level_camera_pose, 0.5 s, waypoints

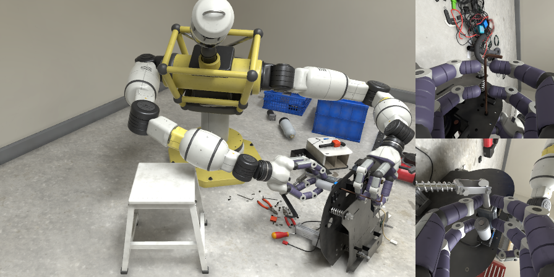R 474 874 1226, 93 30 20, 23 -93 30, 12, tips 30 -15 234, 29 23 235, -29 28 234, -29 -31 234. L 608 841 1052, -55 51 -66, -46 -85 -27, 15, tips 30 21 211, 29 -20 211, -29 -20 210, -29 20 210. Camera 1221, 1 49 87, 100 -2 0
R619719556593530520523407530012t500500500i500500500m500500500r500500500 L652710513445551434454415473015t500500500i500500500m500500500r500500500

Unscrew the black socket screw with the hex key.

R618718556593531520524408530000t501521491i499454473m499468488r499538484 L652709513432513428480402502015m500499500
